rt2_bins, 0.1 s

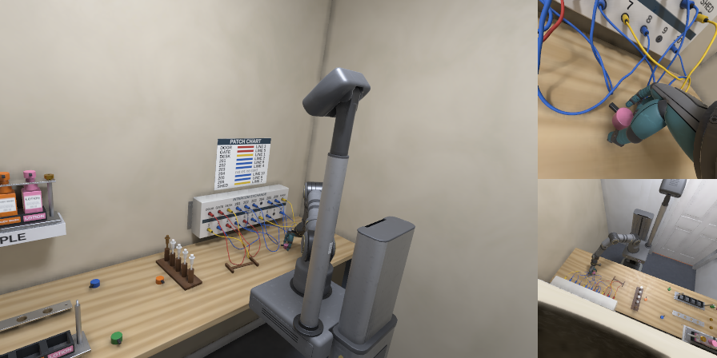R 483 -336 13, 13 23 -97, 86 -51 0, 36, tips 13 6 105, 12 73 105, 5 37 62. Base. Camera -483 806 777, 69 -68 -26, -68 -73 11

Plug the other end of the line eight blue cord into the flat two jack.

0 128 128 128 128 128 128 146 128 130 129 128 126 128 128 128 128 128 128 128
